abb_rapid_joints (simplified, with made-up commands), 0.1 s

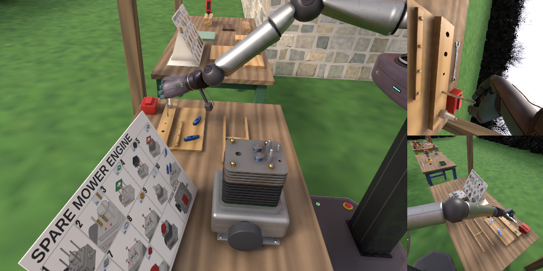R joints 20 87 29 50 30 -25 -122, 839 -155 128, 42 -71 -57, 86 51 0, 6, tips 15 31 125, 15 62 125, 6 44 74, -9 40 65, -21 39 60. Torso joints 784. Base. Camera 649 786 628, 4 -81 -59, -100 -6 3
MoveAbsJ [19.7,86.5,29.4,50.1,30.2,-24.6,-122.1], v10, fine, tool0;
g_MoveTo 6.3;
Set_thumb [15.0,31.4,124.6];
Set_index [15.4,61.7,125.1];
Set_middle [6.4,43.7,74.1];
Set_ring [-9.5,40.3,65.4];
Set_little [-21.3,39.3,59.6];
Set_torso [783.7];
Set_base [0.0,0.0,0.0];

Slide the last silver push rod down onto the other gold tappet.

MoveAbsJ [19.7,86.6,29.4,50.0,30.2,-24.5,-122.2], v10, fine, tool0;
g_MoveTo 1.8;
Set_thumb [15.0,37.4,124.6];
Set_index [15.4,57.7,126.1];
Set_middle [6.3,43.4,73.5];
Set_little [-20.9,39.4,59.4];
Set_base [0.2,0.0,0.0];
